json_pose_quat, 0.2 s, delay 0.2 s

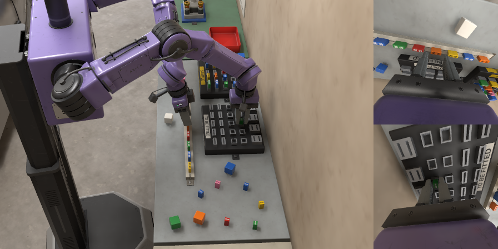R 594 -99 920, 0 -1 -100, -98 18 0, 19. L 405 -60 930, 22 -4 -97, 18 98 0, 38. Base. Camera 176 -1152 1987, 15 70 -70, 98 -21 -1
{"right": {"position": [0.594, -0.099, 0.920], "rotation": [0.003, 0.640, -0.768, 0.001], "gripper": 0.019}, "left": {"position": [0.405, -0.060, 0.930], "rotation": [0.113, 0.091, 0.989, -0.010], "gripper": 0.038}, "base": [0.000, 0.000, 0.000]}

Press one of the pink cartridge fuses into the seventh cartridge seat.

{"right": {"position": [0.581, -0.120, 0.965], "rotation": [0.001, 0.624, -0.782, -0.002]}}
